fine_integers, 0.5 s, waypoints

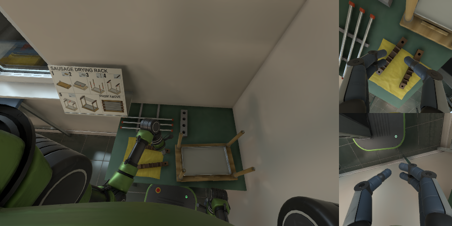R 104 -220 750, 7 0 -100, 100 0 7, 16, tips 0 -18 145, 12 16 146, -12 16 146. L 368 116 949, 22 -6 -97, -83 -53 -16, 37, tips 0 28 145, 12 -27 146, -12 -27 146. Base. Camera 96 13 1825, 49 10 -86, 20 -98 0
10426,-22021,75040,21862,21860,790,1617,0,-1758,14530,1152,1570,14629,-1151,1568,14640,36825,11592,94865,-26744,14942,-3451,3738,0,2760,14483,1151,-2683,14620,-1152,-2694,14595,0,0,0

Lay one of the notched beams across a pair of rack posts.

10425,-22026,75026,21864,21861,786,1605,0,-1756,14532,1152,1532,14626,-1152,1530,14639,37575,18224,85905,-21286,21003,-2241,3959,0,2881,14495,1152,-2845,14662,-1152,-2809,14653,4,3,2
